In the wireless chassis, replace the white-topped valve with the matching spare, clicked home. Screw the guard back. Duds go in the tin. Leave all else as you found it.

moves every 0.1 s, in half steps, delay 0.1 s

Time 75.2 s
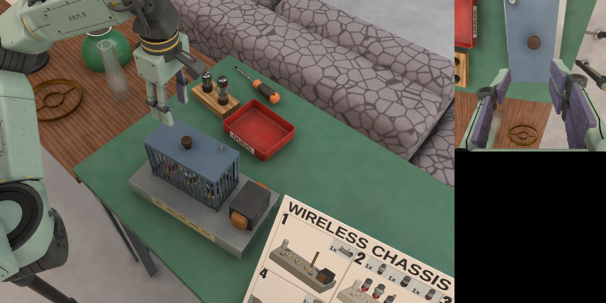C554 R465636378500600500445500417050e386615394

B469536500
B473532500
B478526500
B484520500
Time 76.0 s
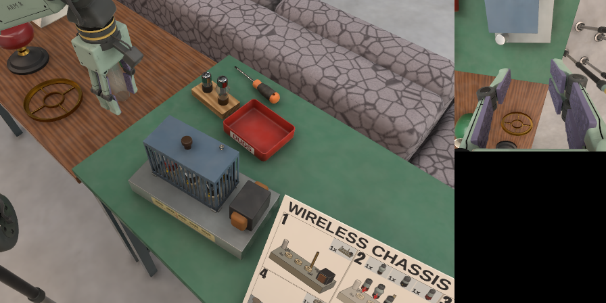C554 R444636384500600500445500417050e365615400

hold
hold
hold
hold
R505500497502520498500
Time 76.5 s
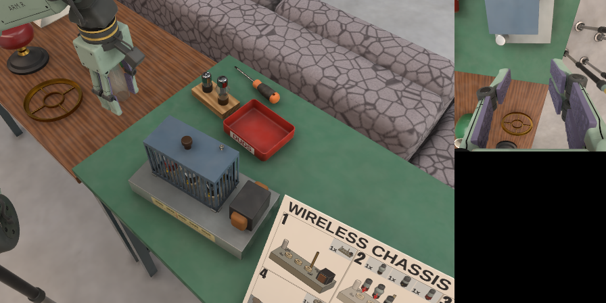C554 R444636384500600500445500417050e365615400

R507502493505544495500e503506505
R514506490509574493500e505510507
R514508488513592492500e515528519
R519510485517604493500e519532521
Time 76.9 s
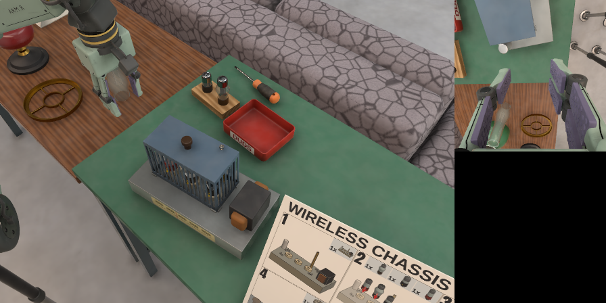C554 R446637382504600504418506443050e367618402

R519510485519608495500e512518512
R519508485523608498500e504504503
R519508483524608500500e507510505
R519510485528608503500e507508505
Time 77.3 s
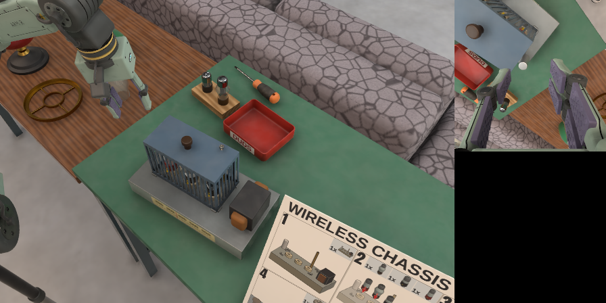C554 R450638379514598512402511518050e369621404

R519510485530606505500e511512508
R519508485532606505500e506504503
R519508485535606508500e508508503
R519508485537602510500e502500500
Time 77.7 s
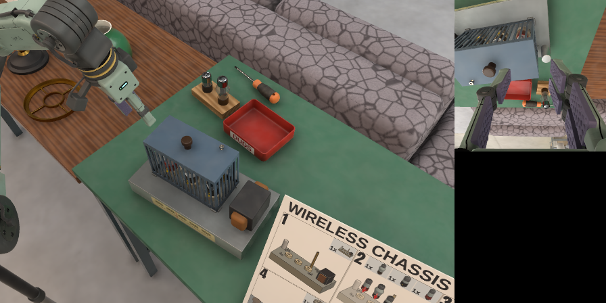C554 R454640376523595520442497581050e371623405

R519510483540602513500e513508506
R519508485542602515500e517512509
R519510485544600517500e508502501
R519510485546598518500e508502501
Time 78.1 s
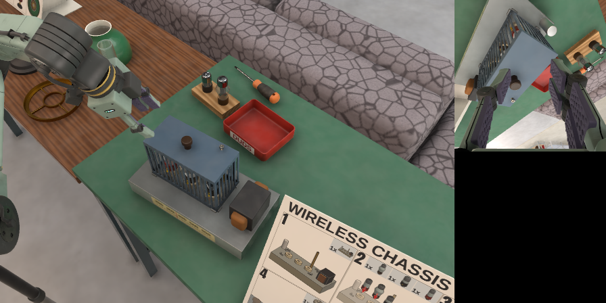C554 R458642373531591527512468594050e373624406

R517508485549596520500e521512508
R519508485551596523500e531520511
R519508485553592523500e512500500
R519508483555592525500e499484494
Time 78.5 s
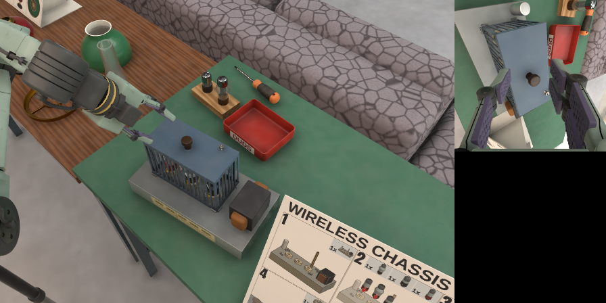C554 R462644370539585534571448547050e377625407

R517508485558588528500e505486495
R519508485560586530500e518500503
R519510485562586530500e522504502
R519508485560580530500e518500501
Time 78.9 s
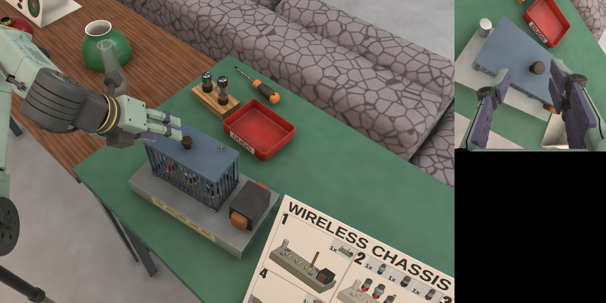C554 R466646367547578541588461474050e380624406

R516506486558574530500
R512504490545554524500
R507504493530536517500
R503502496517518509500
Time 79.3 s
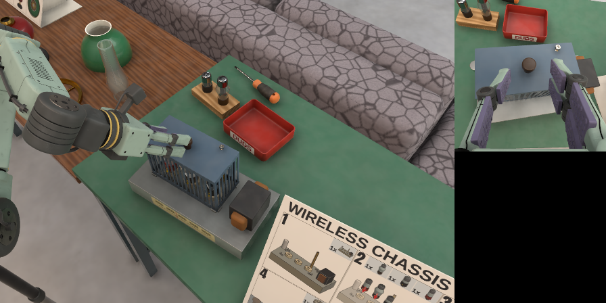C554 R469647364553571546569495428050e383623406

hold
R500500500
hold
R502502502
R511514510
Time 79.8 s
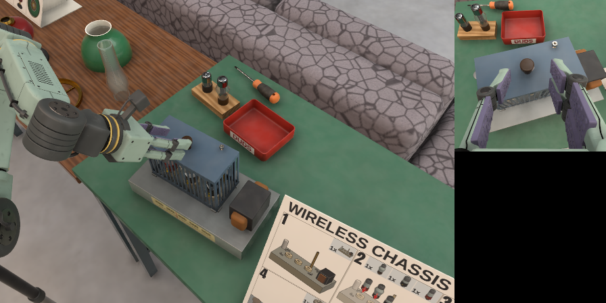C554 R469647364553571546565500424050e383623406

R519528519
R522534524
R521530522
R517524517
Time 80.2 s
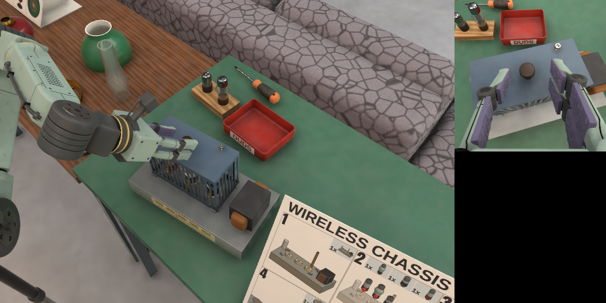C554 R473653368553571546566500425050e383627407

R516522515
R509514510
R504504503
hold
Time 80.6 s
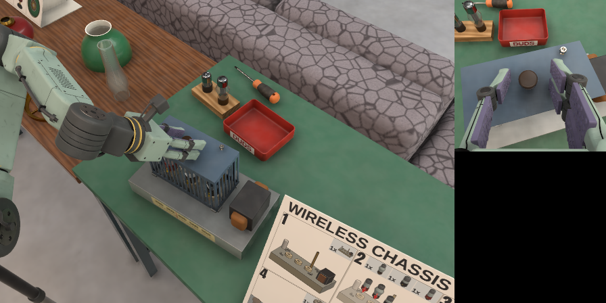C554 R475656370553571546566500424050e383629408

R500500500500500500460
R500500500500500500460
R500500500500500500460
R500500500500500500460
R500502500500500500461
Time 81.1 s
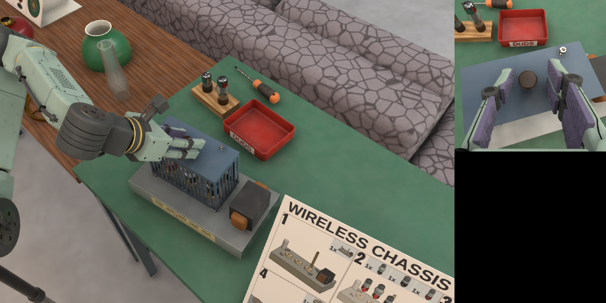C554 R475656370554571546565500424035e383629408

hold
hold
hold
hold
